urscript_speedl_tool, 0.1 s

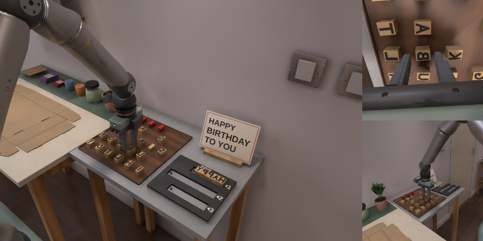R -166 595 746, 0 100 0, 52 0 85, 38. Base. Camera 645, 1 56 83, 100 -2 0

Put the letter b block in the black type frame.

speedl(in_tool([0.001, 0.005, 0.035, 0.00, 0.00, 0.00]), a=5)
rq_move(167)
set_base([0.000, 0.000, 0.00])
